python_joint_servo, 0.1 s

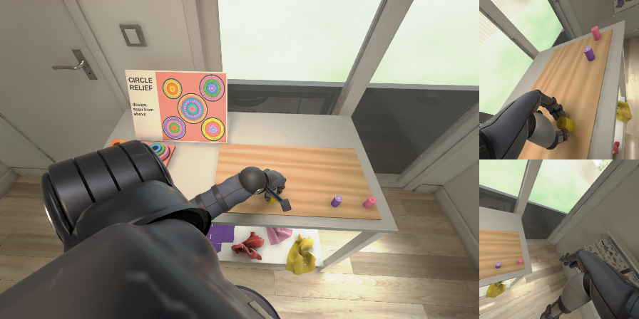R joints 91 35 -64 117 -115 105 -108, 499 -101 450, 0 0 -100, 100 0 0, 96, tips 15 -12 123, 21 106 124, 4 106 125, -13 107 122, -28 104 102. L joints -13 18 -6 120 5 -68 19, 420 249 56, 0 0 -100, -100 -8 0, 22, tips 15 -27 125, 24 -64 126, 7 -64 125, -10 -40 66, -22 -40 59. Torso joints 807. Base. Head 49 52. Camera 99 57 712, 40 47 -79, 75 -66 0
right.servo_j([1.586, 0.603, -1.123, 2.043, -2.010, 1.839, -1.878])
right.gripper.move(0.096)
right.move_thumb(0.015, -0.012, 0.123)
right.move_index(0.021, 0.106, 0.124)
right.move_middle(0.004, 0.106, 0.125)
right.move_ring(-0.013, 0.107, 0.122)
right.move_little(-0.028, 0.104, 0.102)
left.servo_j([-0.232, 0.316, -0.102, 2.092, 0.082, -1.195, 0.338])
left.gripper.move(0.022)
left.move_thumb(0.015, -0.027, 0.125)
left.move_index(0.024, -0.064, 0.126)
left.move_middle(0.007, -0.064, 0.125)
left.move_ring(-0.010, -0.040, 0.066)
left.move_little(-0.022, -0.040, 0.059)
torso.move(0.807)
base.move(0.000, 0.000, 0.000)
head.move(0.856, 0.906)

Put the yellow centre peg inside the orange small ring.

left.gripper.move(0.020)
left.move_thumb(0.014, -0.027, 0.124)
left.move_index(0.024, -0.065, 0.126)
left.move_middle(0.007, -0.059, 0.125)
left.move_little(-0.021, -0.040, 0.059)
